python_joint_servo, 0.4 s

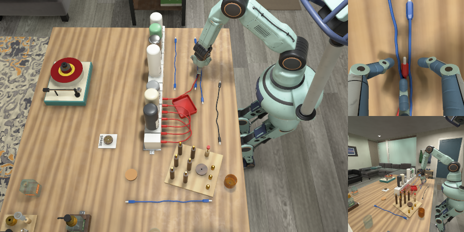R joints 17 41 119 116 -19 82, 370 -209 28, -2 -34 -94, -80 57 -18, 50, tips 0 -34 146, 29 17 147, -30 11 145. Torso joints 285. Base. Camera 504 965 1469, 1 -50 -87, -100 -1 0
arm.servo_j([0.296, 0.720, 2.076, 2.016, -0.331, 1.439])
arm.gripper.move(0.050)
arm.move_thumb(0.000, -0.034, 0.146)
arm.move_index(0.029, 0.017, 0.147)
arm.move_middle(-0.030, 0.011, 0.145)
torso.move(0.285)
base.move(0.000, 0.000, 0.000)

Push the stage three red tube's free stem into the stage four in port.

arm.servo_j([0.296, 0.675, 2.097, 2.071, -0.355, 1.376])
arm.gripper.move(0.056)
arm.move_index(0.030, 0.017, 0.147)
arm.move_middle(-0.032, 0.024, 0.149)
